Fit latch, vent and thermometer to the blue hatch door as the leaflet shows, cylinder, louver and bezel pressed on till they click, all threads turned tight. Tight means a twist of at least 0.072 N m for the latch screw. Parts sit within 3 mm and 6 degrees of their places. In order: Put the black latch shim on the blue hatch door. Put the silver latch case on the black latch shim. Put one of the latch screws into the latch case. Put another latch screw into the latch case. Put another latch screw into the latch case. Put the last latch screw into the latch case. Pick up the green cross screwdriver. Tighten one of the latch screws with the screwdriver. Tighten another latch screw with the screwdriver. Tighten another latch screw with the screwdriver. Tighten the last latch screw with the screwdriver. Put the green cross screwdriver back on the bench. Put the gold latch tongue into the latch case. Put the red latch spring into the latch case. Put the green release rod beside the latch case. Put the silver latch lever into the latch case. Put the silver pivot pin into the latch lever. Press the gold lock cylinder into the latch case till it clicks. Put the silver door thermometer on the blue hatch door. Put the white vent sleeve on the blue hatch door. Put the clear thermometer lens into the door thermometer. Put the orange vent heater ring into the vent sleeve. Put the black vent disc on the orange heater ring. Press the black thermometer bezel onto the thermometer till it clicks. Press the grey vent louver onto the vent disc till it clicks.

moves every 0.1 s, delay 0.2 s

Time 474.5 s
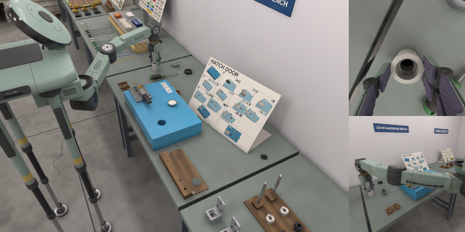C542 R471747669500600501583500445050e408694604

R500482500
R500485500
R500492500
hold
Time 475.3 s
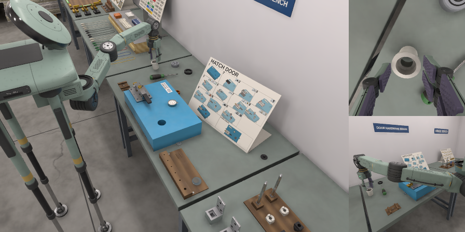C542 R470739669500600501583500445046e410690603

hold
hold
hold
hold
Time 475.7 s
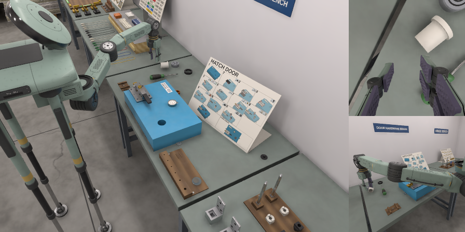C542 R470739669500600501583500445042e410690603

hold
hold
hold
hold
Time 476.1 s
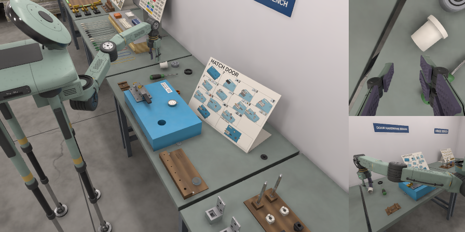C542 R470739669500600501583500445042e410690603

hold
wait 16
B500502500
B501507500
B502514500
